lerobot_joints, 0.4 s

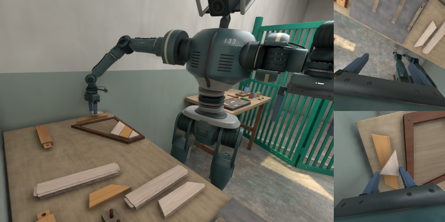R joints 4 93 -62 65 127 -42 148, 200 -698 59, 0 -1 -100, 20 98 -1, 54. L joints 91 85 -78 133 -80 100 -131, 304 328 335, 0 0 -100, 0 -100 0, 110. Torso joints 508. Base. Camera 840 240 487, -81 -48 -35, -54 84 9
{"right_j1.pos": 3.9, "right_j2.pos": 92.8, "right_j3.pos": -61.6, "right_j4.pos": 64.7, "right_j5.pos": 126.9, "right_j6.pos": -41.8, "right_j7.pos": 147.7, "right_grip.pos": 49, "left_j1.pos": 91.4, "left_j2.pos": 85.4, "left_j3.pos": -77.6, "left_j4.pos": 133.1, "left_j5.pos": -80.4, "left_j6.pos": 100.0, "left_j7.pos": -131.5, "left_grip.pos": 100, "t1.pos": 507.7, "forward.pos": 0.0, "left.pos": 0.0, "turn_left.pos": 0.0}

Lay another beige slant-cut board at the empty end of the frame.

{"right_j1.pos": 7.6, "right_j2.pos": 92.9, "right_j3.pos": -54.5, "right_j4.pos": 71.7, "right_j5.pos": 111.5, "right_j6.pos": -47.6, "right_j7.pos": 144.6, "right_grip.pos": 43, "left_j1.pos": 91.5, "left_j2.pos": 85.4, "left_j3.pos": -77.6, "left_j4.pos": 133.1, "left_j5.pos": -80.3, "left_j6.pos": 100.0, "left_j7.pos": -131.4, "left_grip.pos": 100, "t1.pos": 507.7, "forward.pos": -0.1, "left.pos": -0.2, "turn_left.pos": 0.0}
